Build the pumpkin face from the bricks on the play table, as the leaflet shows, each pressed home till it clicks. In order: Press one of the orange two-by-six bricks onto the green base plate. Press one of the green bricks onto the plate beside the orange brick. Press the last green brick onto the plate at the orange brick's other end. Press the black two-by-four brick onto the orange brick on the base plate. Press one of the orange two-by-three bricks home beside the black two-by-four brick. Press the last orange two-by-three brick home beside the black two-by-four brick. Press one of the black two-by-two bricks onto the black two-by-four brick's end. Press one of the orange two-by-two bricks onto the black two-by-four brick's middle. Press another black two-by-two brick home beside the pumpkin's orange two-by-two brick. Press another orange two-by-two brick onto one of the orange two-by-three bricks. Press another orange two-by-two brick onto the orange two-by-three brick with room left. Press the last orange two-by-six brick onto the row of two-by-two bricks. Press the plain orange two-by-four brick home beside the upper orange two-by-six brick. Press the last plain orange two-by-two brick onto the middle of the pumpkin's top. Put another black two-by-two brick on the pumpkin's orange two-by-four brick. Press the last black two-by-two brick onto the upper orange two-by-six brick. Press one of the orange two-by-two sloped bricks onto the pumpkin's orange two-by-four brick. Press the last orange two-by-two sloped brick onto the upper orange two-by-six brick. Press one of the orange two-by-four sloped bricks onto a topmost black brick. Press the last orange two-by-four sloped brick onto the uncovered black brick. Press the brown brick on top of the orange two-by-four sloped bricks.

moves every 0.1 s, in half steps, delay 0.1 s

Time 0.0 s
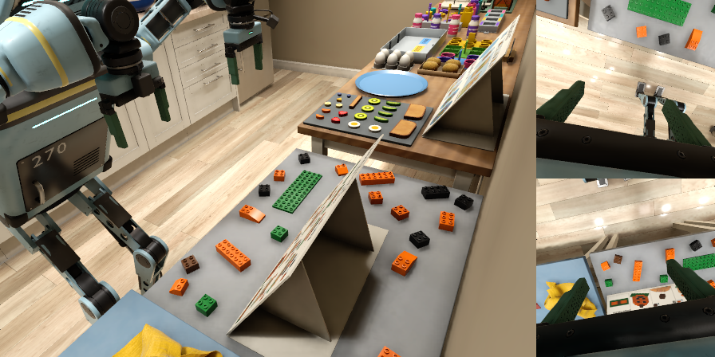C535 R429584414500600500551500586110e379542358 L478586496501600500449500414110e438537562

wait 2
L500500502
L501500506
L502500512500498500500
L504500517e490500511
L503500519498498498500e488500512
L503500521498498498500e487504516
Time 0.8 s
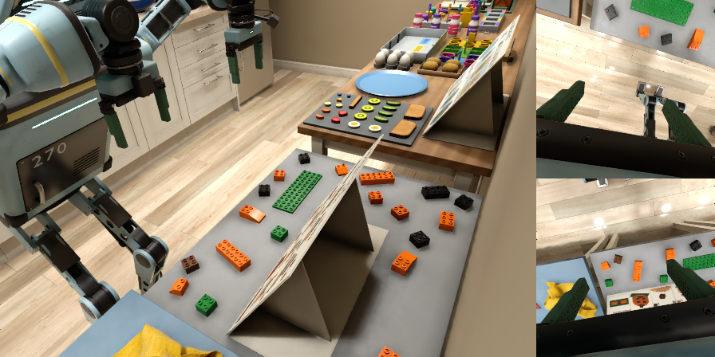C535 R429584414500600500551500586110e379542358 L479586499501600500450500413110e437538563

L502502527498498500500e487506518
L501504531498498500500e485508520
L503504531498498500500e483508522
L503506533498496500500e482512524
L501508535498496500500e482514526
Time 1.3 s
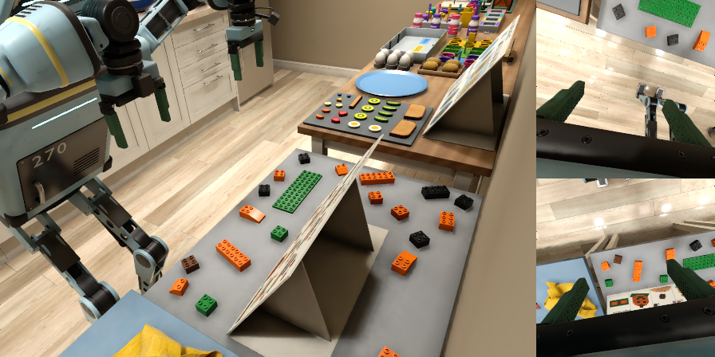C535 R429584414500600500551500586110e379543358 L479587506502600498452499412110e433539568

L499510536496498499500e482518528
L499512536496500501500e480518527
L499516534496500501500e482522526
L497518532494500501500e482528528
L495522530494502501500e484532528
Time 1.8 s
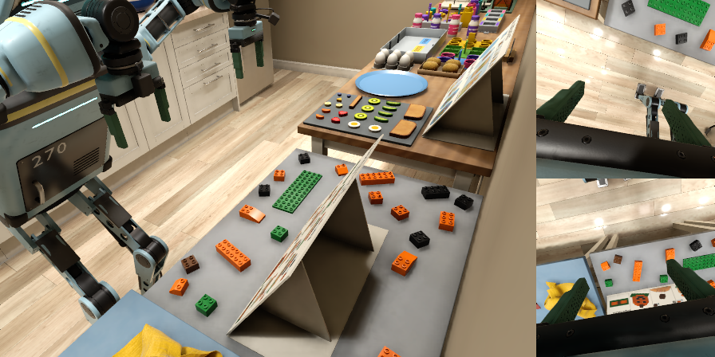C535 R429584414500600500551500586110e379542358 L479590516501600493453495412110e427546577

L494524527493502503500e486532524
L493526521493504503500e489534521
L493530517491506503500e491538519
L492532511491508503500e493540517
L491532505491510505500e498540514
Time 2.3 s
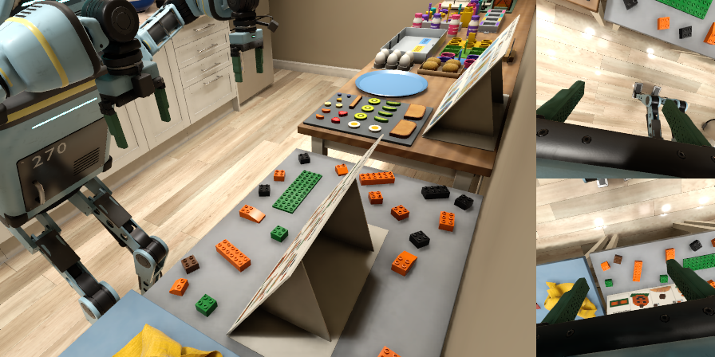C535 R429584414500600500551500586110e379543358 L478598522499599486450487414110e424556583

L490534497491512505500e502542510
L491534491491512503500e505546509
L492534485491514503500e507542505
L491532480491518503500e512540500
L492530474494520501500e517540496
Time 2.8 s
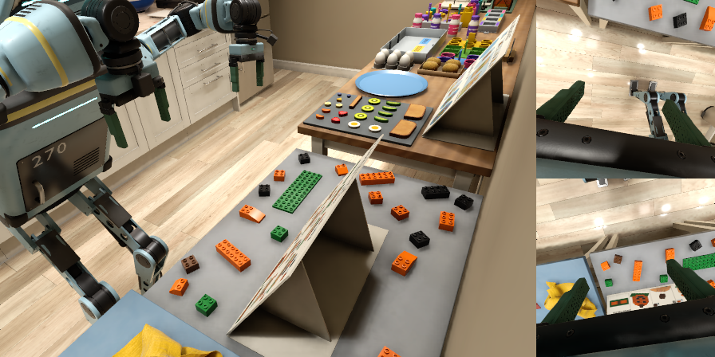C535 R429584414500600500551500586110e379542358 L475606520494597479442479421110e425565585

L491528468494520499500e521540493
L491526464494522501500e522534491
L492522462494524499500e526526488
L492520462496524499500
L490516460496524497500
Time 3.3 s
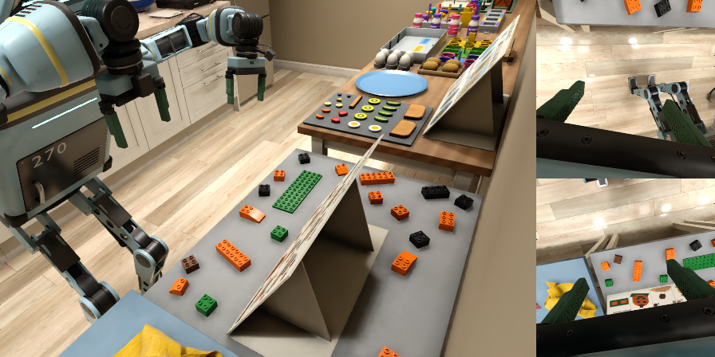C535 R429584414500600500551500586110e379542358 L473613512489596475427475436110e430575583

Re500500502 L490514458499524496500e527516480
L492510458499526496500e532512479
Re500502500 L492506458501528494500e530504474
L492508462503526494500e530500476
L493504467503524492500e528496476
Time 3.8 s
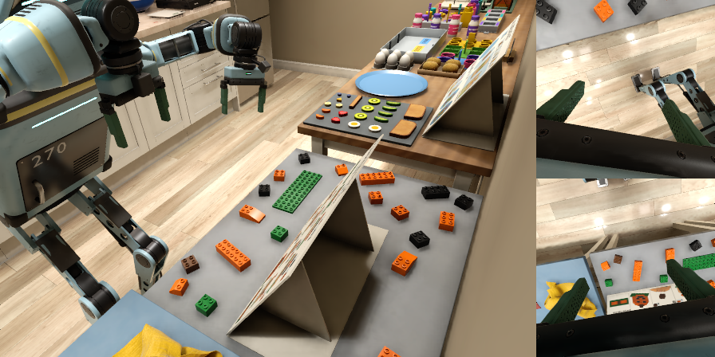C535 R429584414499600500551500586110e379543358 L471617500486596477413477457110e439579576

L493502469503524492500e526492478
Re500502500 L494500473505524493500e524488477
L495498477505522493500e524484477
L495498479505520493500e519484481
Re500496502 L497496481507518493500e517480480
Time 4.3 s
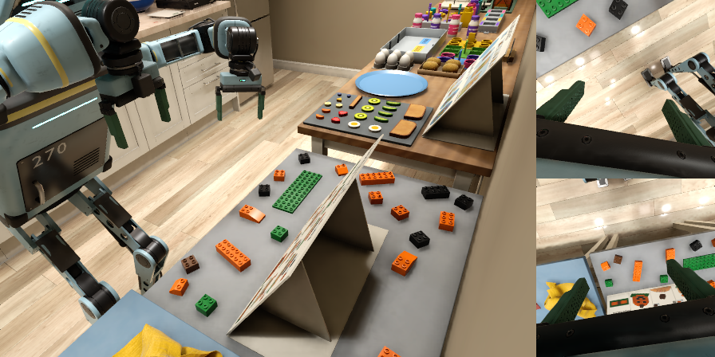C535 R429584414499600500551500586110e379542358 L469617492489598485404485476110e445576570

L498496486507518493500e513480482
L498496488507516493500e513482482
L499496492507514493500e511482483
L501496494507514493500e508476485
L501494496505512493500
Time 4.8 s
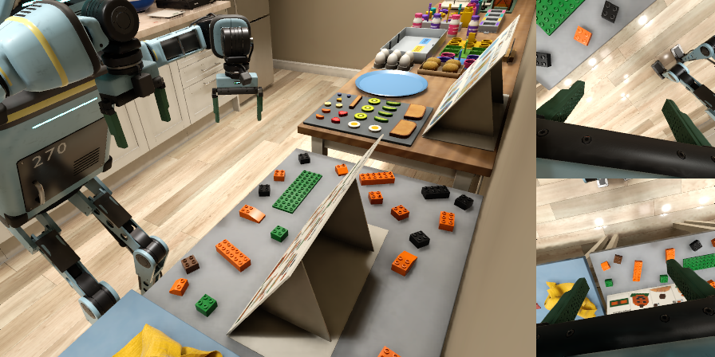C535 R429584414500600500551500586110e378542358 L469616489493599492401492489110e448571566

L501494496505510493500e506484489
L500496498507508495500
L502496498505508497500e503482490
L502498500505506497500
L502496500503504496500
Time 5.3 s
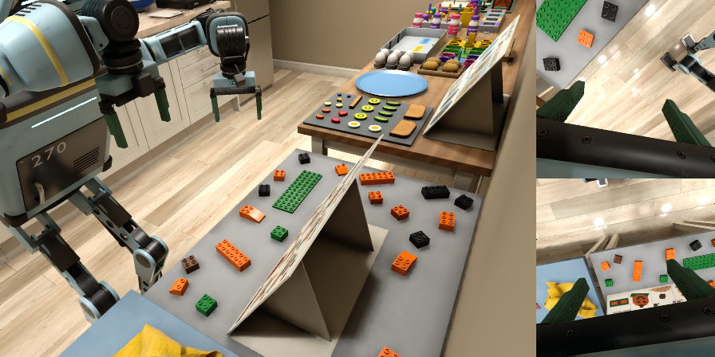C535 R429584414500600500551500586110e378542358 L469615488498600498400498498110e450567563

L500498500502504498500
L500498500502502498500
hold
hold
hold
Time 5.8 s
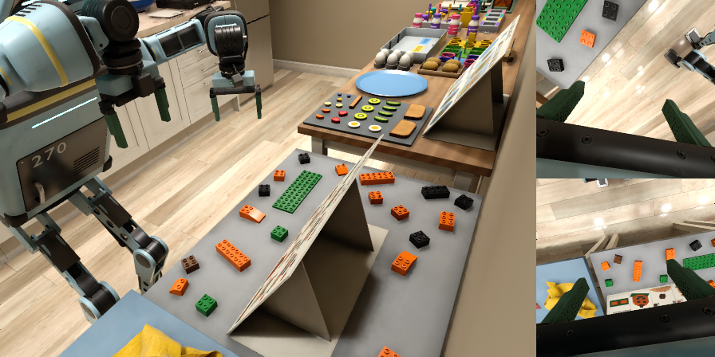C535 R429584414500600500551500586110e378542358 L469614488500600500400500501110e450566563

R500502500 L500502500e498492502
Le498488500
Re500496498 L500502500e498486500
Re500490498 Le500484500
R500502500e501486496 Le500480500
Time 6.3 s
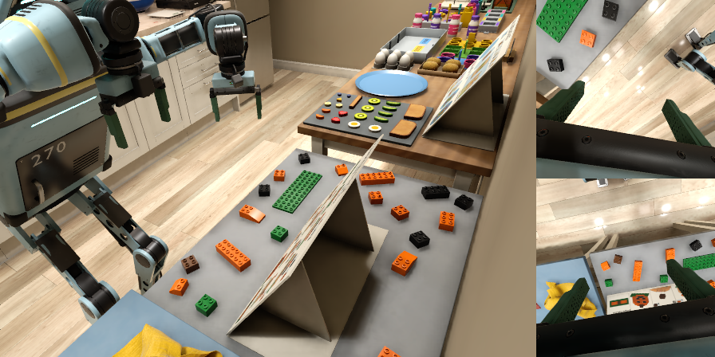C535 R429584414500600500551500586110e378541358 L469614488500600500400500501110e450563563

Re499482496 Le498474500
Re498480498 Le498470500
Re498480498 Le498472500
Re498478498 Le498472498
Re498476500 Le498468498
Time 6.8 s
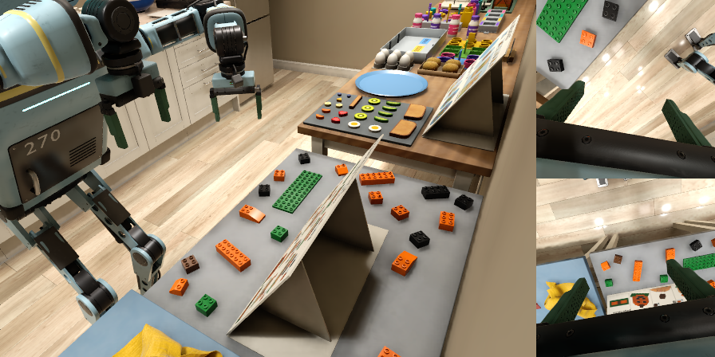C535 R429584414500600500551500586110e378537357 L469614488500600500400500501110e449557563

Re498476500 Le498466498
Re496474501 Le500462498
Re496474501 L498500500e499464496
R500500500e498480502 Le500474498
Re498488502 L500498500
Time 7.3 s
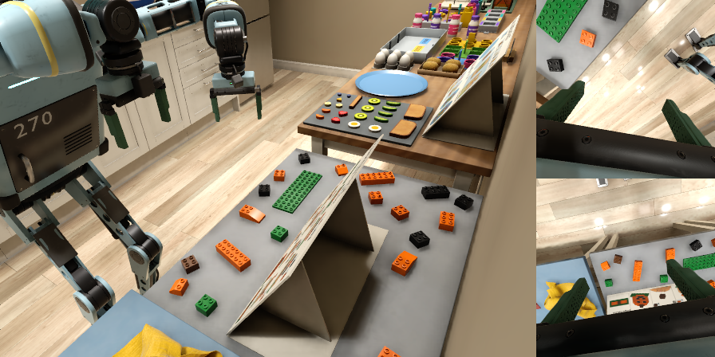C535 R429584414499600500551500586110e377530357 L469615488500600500400500501110e449548561

R500500500 Le500488498
hold
hold
R500498500
hold
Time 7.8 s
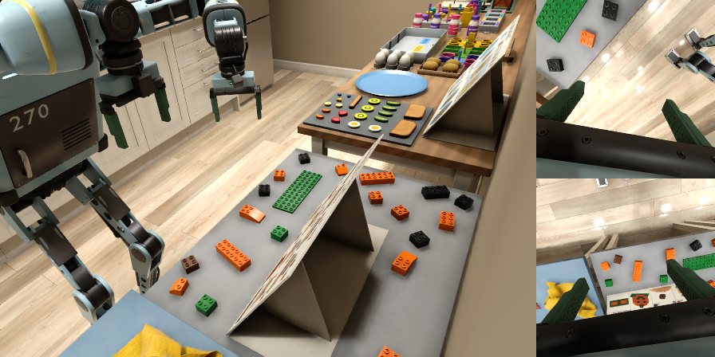C535 R429584414499600500551500586110e377528357 L469614488500600500400500501110e449545561

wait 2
B502502499
B506506497
B510511496
B513516494
B517520493
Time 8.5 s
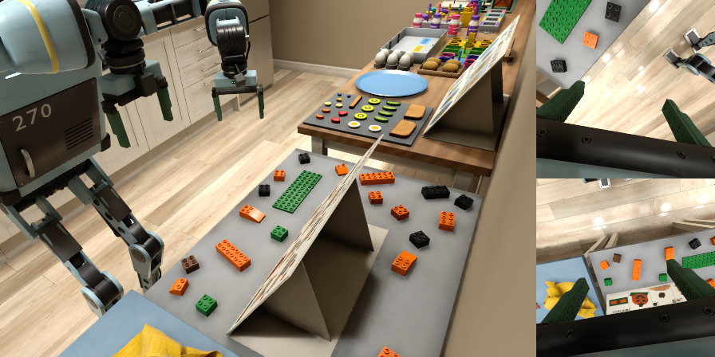C535 R431584414500600500552500586110e379528358 L472614488500600500400500502110e453545561

B520523491
B523526490
B526528488
B528531487
B530534486
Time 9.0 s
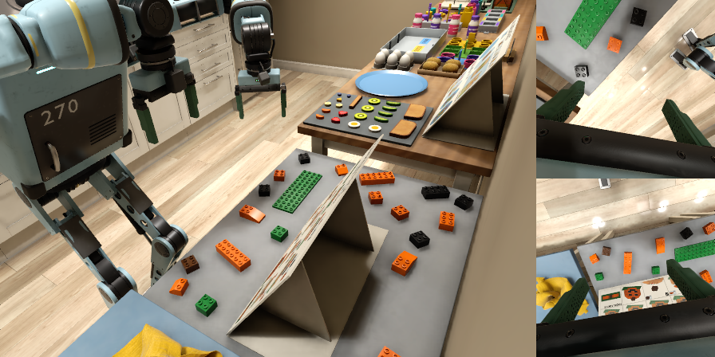C535 R446584416500600500555500584110e392528362 L489614489500600500400500505110e472545562

B532536486
B533537485
B534538485
B534538485
B534537485
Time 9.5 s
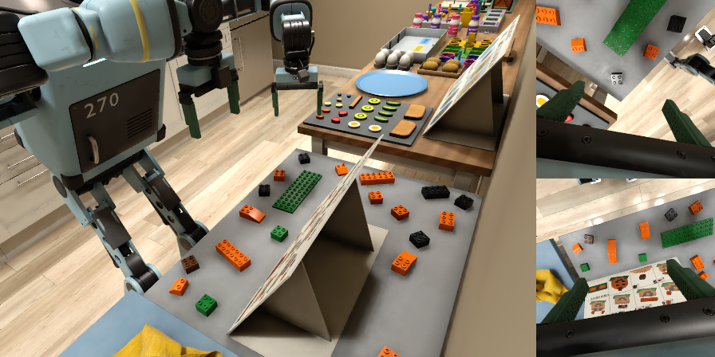C535 R468584417500600500559500581110e411528366 L515614488500600500401500510110e502545562

B533537485
B533536485
B531534486
B529532487
B526530488
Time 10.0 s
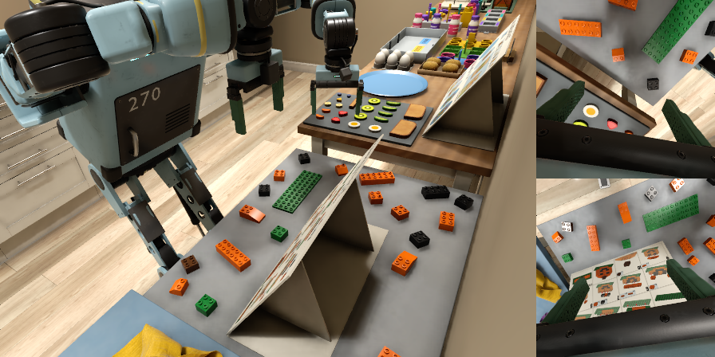C535 R490584418499600500563500577110e430528370 L541614485500600500401500516110e532545560

B524527489
B521524491
B518520492
B514516494
B510512495
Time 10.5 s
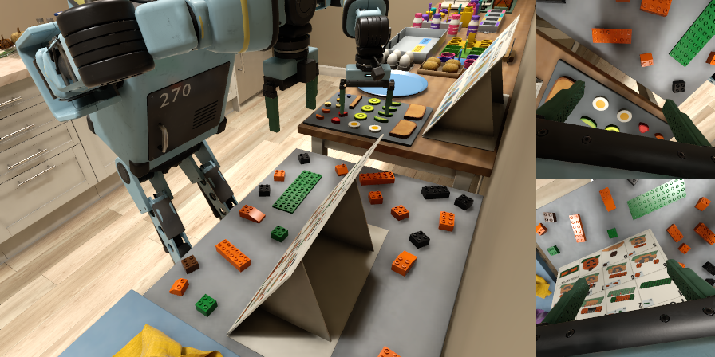C535 R506584417499600500566500575110e444528372 L560614483500600500402500520110e553545558

B507508497
hold
hold
hold
hold
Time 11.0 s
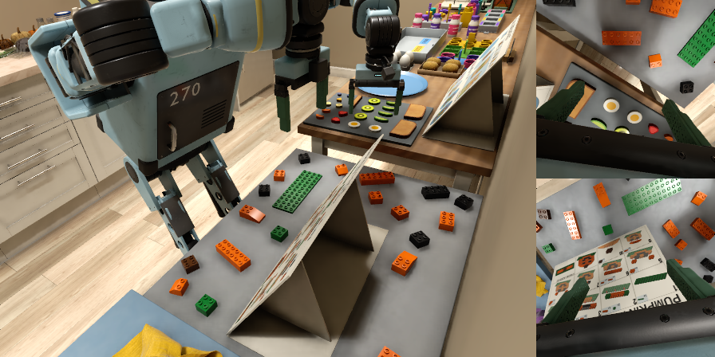C535 R510584417499600500567500574110e448528372 L564614482500600500402500521110e558545557

hold
hold
hold
hold
R485520494500500500497
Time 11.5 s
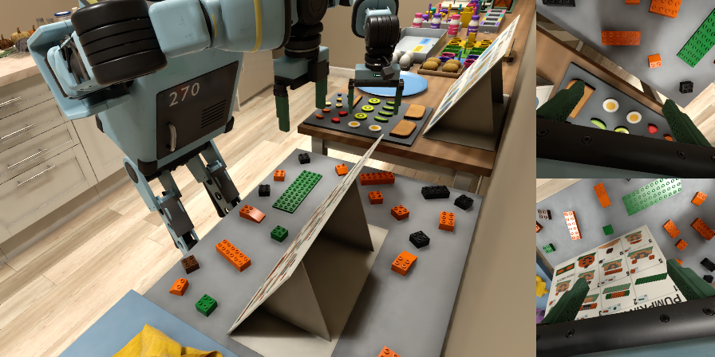C535 R510584417500600500567500574110e448528372 L564614482500600500402500521110e558545557

R470542487500502500487
R449572476
R434592470500504500486
R424606466500506500500
R422608466500506500485e442548457
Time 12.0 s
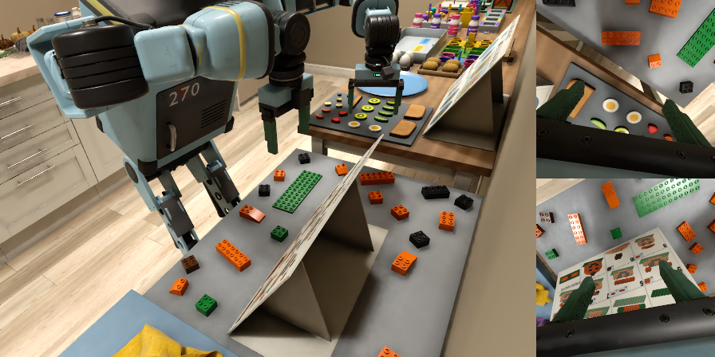C535 R500598413500600500568500573084e441535365 L564614482500600500402500521110e559545557

R423610464500506500500e441548463
R423608464500506500487e437552464
R420610466500506500500e436558470
R422608466500506500492e437558476
R432598469500506500500
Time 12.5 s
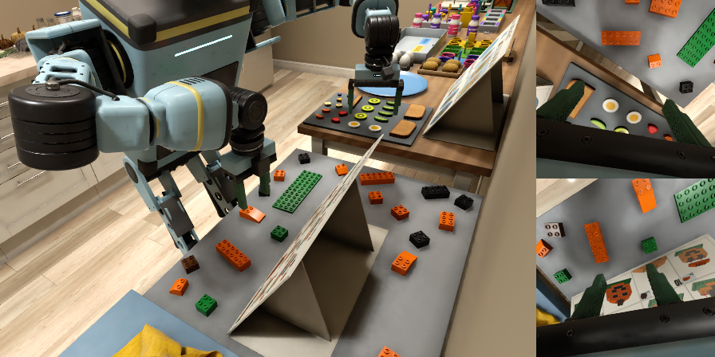C535 R478627403500600500573500569057e424550354 L564614482500600500402500521110e559545557

R439592475
R460568482
R479546491
R493522495
hold
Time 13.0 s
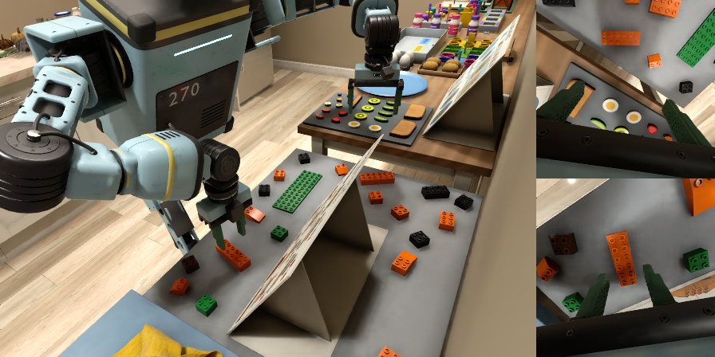C535 R465648398500600500574500567049e413561351 L564614482500600500402500521110e559545557

hold
hold
R500524500500502498500
R500548502
R498554502
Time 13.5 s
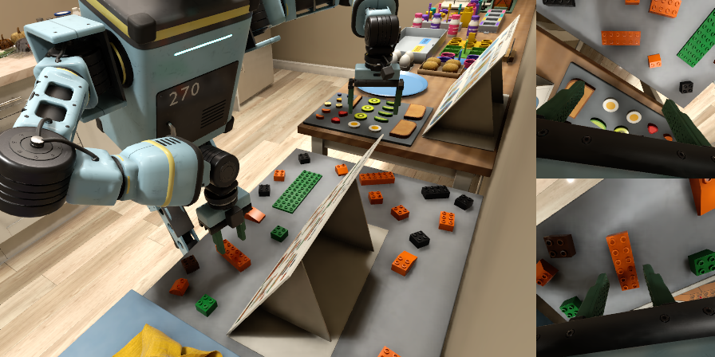C535 R465654397500600500575500566049e413565352 L564614482500600500402500521110e559545557

R498542500500500500460e511520506
R498524500500500500460
R500508500500500500460
R500502500500500500467
R500498500
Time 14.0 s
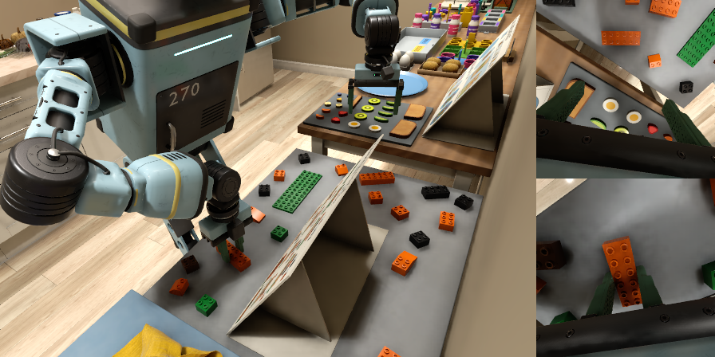C535 R464660398500600500575500566031e414568352 L564614482500600500402500521110e559545557

R503482505
R508462511500504500500
R527446536500518500500
R545440564500534500500
R558442584500548500500e589494528
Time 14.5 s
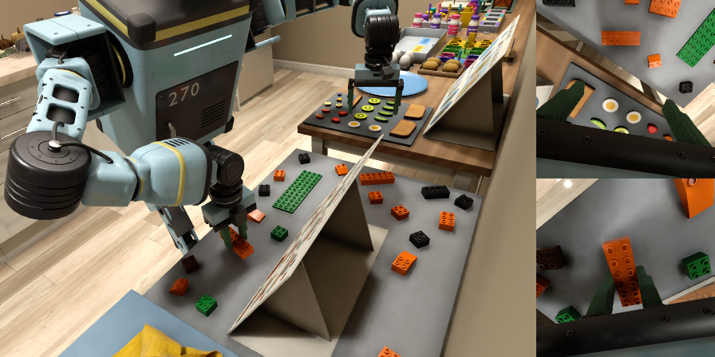C535 R468651403500600500581500559031e417565353 L564614482500600500402500521110e559545557

R565452593500558500500e601500540
R570468598500564500500e605514553
R571484602502570500500e602526562
R571498602502572500500
R572510600502572498500
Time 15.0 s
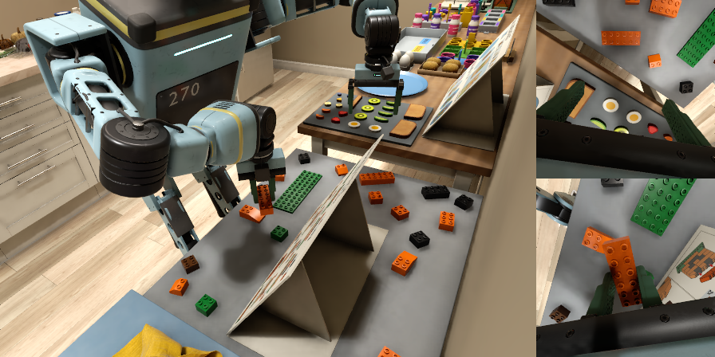C535 R487642428500600500600500506031e443567365 L564614482500600500402500521110e559545557

R572522600500568498500
R568532595500562498500
R560536586500548498500
R550538568500536498500
R534534544500522498500
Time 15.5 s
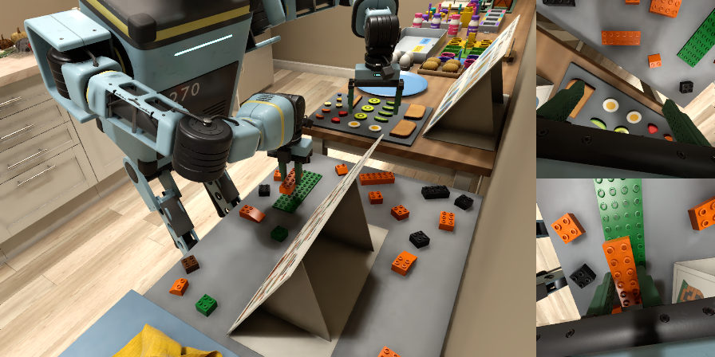C535 R505650455500600500587500451031e465581392 L564614482500600500402500521110e559545557

R517528521
R507518505500502500500
hold
R500500500
hold
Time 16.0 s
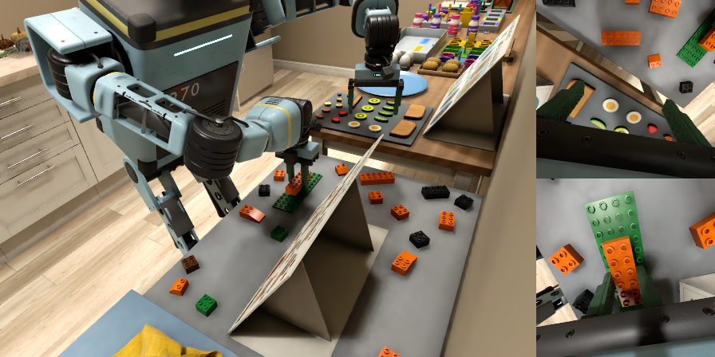C535 R508654458500600500585500447031e466583396 L564614482500600500402500521110e559545557

hold
R500504498
R500508498
R500510498
R500510500
R500510500
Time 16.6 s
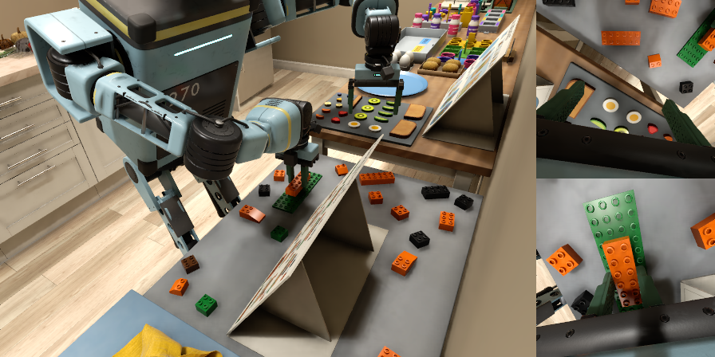C535 R508655458500600500585500447031e466584396 L564614482500600500402500521110e559545557

R500508500
R500506500
R500506500
R500512500
R500520500
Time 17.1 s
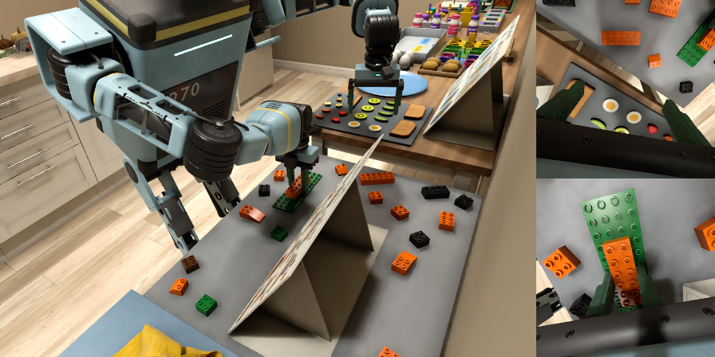C535 R508658458500600500585500447031e466585396 L564614482500600500402500521110e559545557

R500524500
R500528500
hold
R498524498500502500500
R498512498
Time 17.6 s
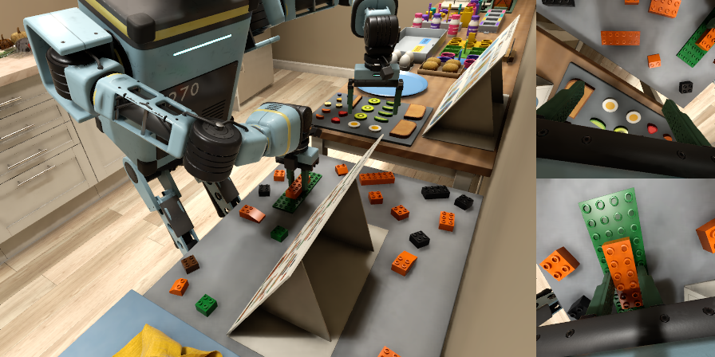C535 R508659458500600500585500447031e466585396 L564614482500600500402500521110e559545557

R498502498
R498500498
hold
hold
hold
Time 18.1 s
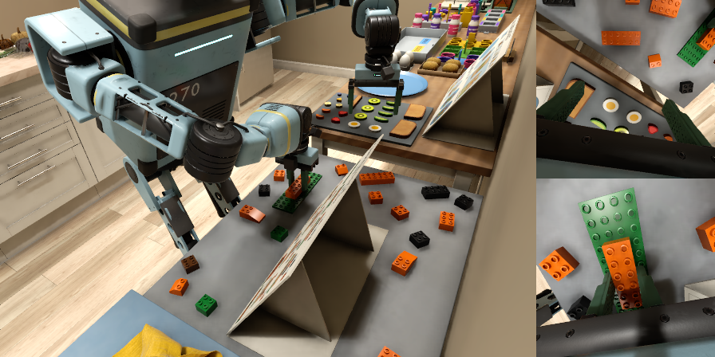C535 R508659457500600500585500447031e465585396 L564614482500600500402500521110e559545557

R500500500500500500517
hold
hold
hold
R500496500
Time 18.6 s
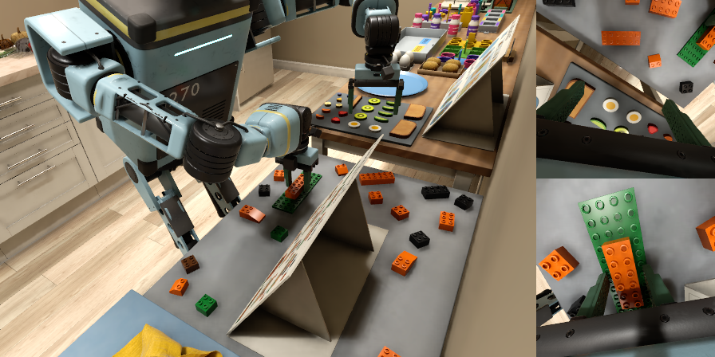C535 R508659457500600500585500447048e465585396 L564614482500600500402500521110e559545557

R500480500
R500464500
R500466500
R500478500
R500490500
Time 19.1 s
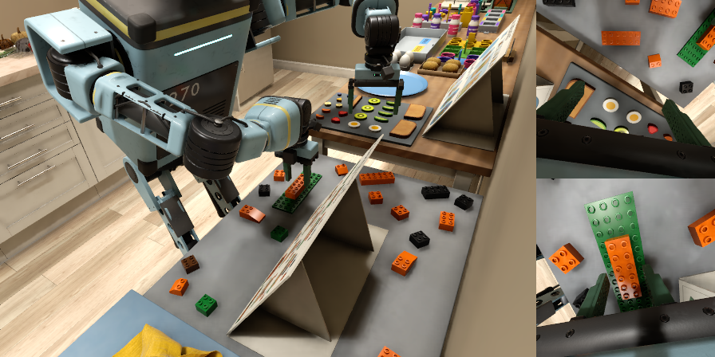C535 R508653457501600500585499447048e466583395 L564614482500600500402500521110e559545557

hold
hold
R498502500500500500464
hold
R500500500
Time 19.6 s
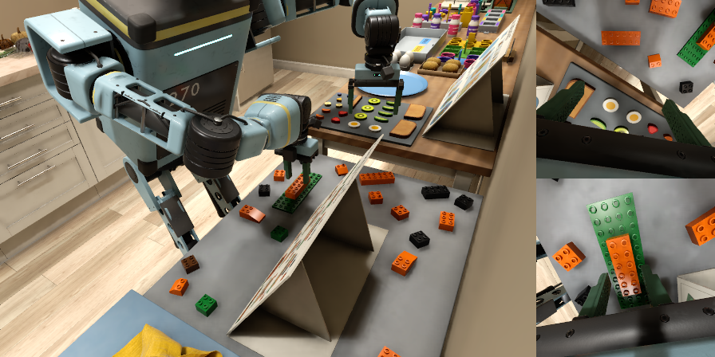C535 R507652457500600500585500447030e466582394 L564614482500600500402500521110e559545557

hold
hold
hold
R500502500
R500508500
R500516500
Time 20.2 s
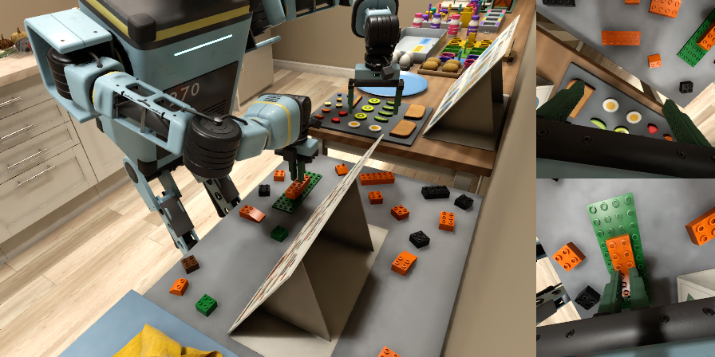C535 R508652457500600500585500447012e466582395 L564614482500600500402500521110e559545557

R500516500
R500512500
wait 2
R500512500
R500518500
R500526500
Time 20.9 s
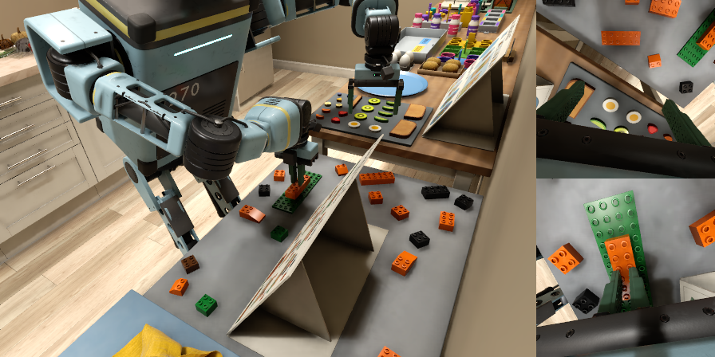C535 R507654457500600500585500447012e466583395 L564614482500600500402500521110e559545557

R500532500
R500536500
R500534500
hold
R500532500
R500518500
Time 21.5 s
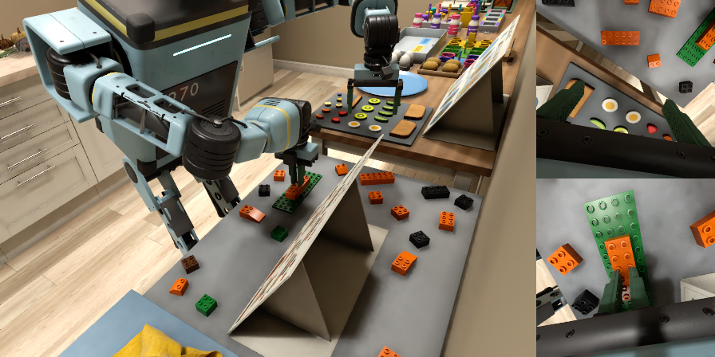C535 R507655457500600499585500447012e466584396 L563614482500600500402500521110e559545557

R500504500
R500502500
hold
hold
hold
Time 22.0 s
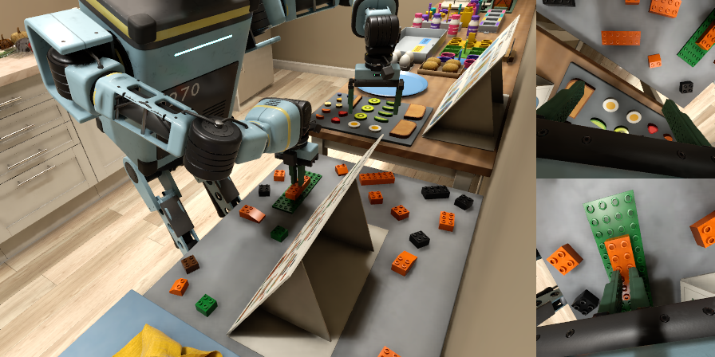C535 R507655457500600500585500447012e466584395 L564614482500600500402500521110e559545557

R500494500
R500488500
hold
hold
R500500500
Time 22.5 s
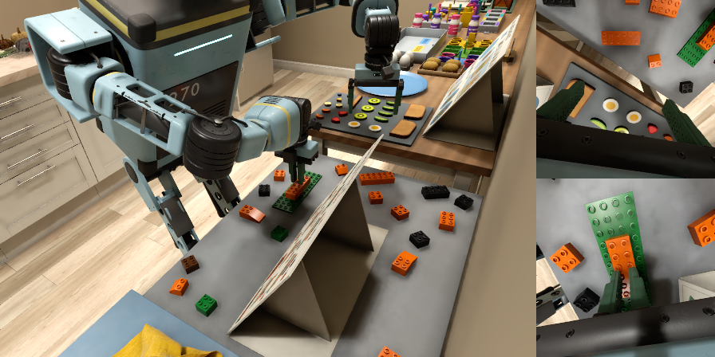C535 R508653457500600500585500447012e466583395 L564614482500600500402500521110e559545557

hold
R500500500500500500536
hold
hold
hold
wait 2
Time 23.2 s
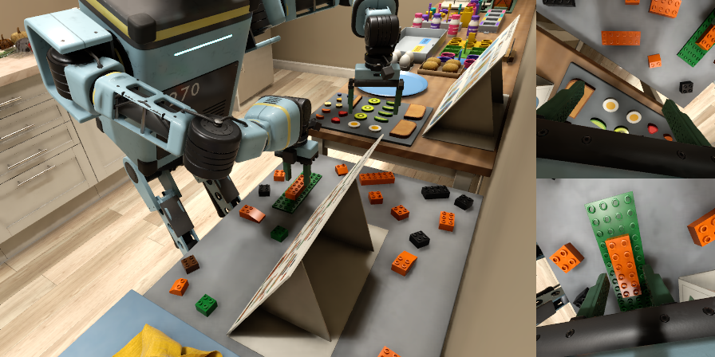C535 R508653457500600500585499447048e466583395 L564614482500600500402500521110e559545557

R500496500
R498480498
R493462491 L496502499
R474460458 L479506493500502500500
R456468420 L454514483500504500491
R443484396500502502500 L420524470500508500500
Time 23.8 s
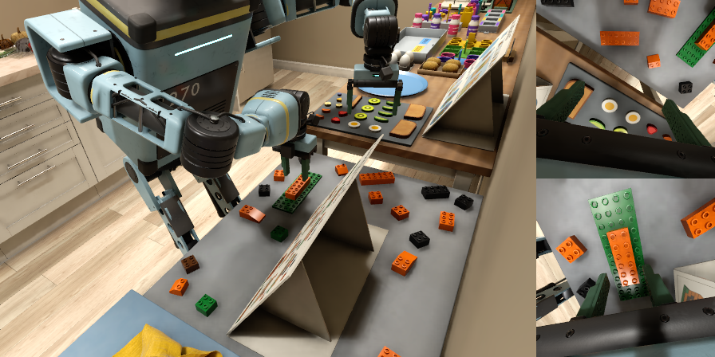C535 R504646451501600500585499447048e461578385 L561615481500600500402500522110e559545556

R436496389e421478407 L393532459500510500488e520496438
R434504389500502500500e410480411 L384538454500514500500e522496412
R436504389500502500500e403482418 L383540446500516502489e521500390
R436504387500504502500e398482426 L386542438500518502500e516510369
R436502387e392480437 L392540429500520500490e506516355
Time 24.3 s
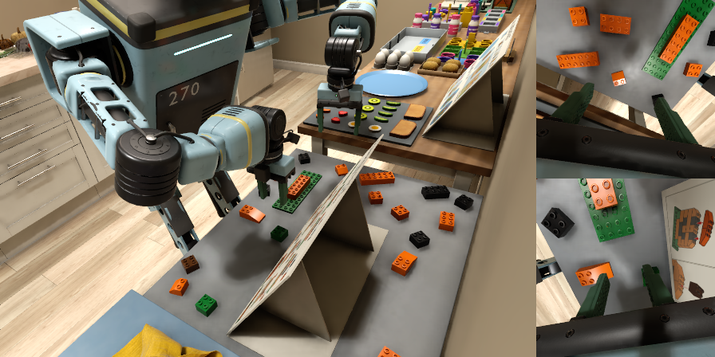C535 R489645425501600500584499445048e442574366 L536624470500600500405500531082e564544538

R436504389500502500500e387478446 L399540418500520500500e491522349
R436504389500502500500 L407540407498520502490e476528351
R436504387500504502500 L418542400500520502500e463534359
R436502387 L428542392500518502492e450540367
R438502387500502500500 L437540385498518500500e442540380
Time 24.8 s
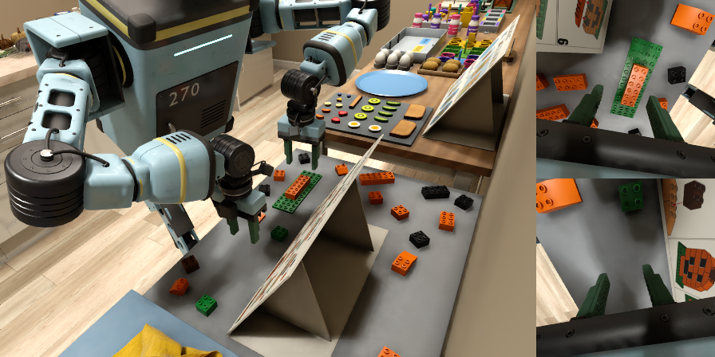C535 R470646392500600500582500443048e406567351 L508636445500600501413500550056e557553491

R438506391500502500500 L445540384498516500495e437538393
R442506400 L456538390498514500500e437536411
R452508416498502500500 L466538404498510500500e440536430
R468512443 L478532432498506500500e456530455
R481518469 L490528462e473522476
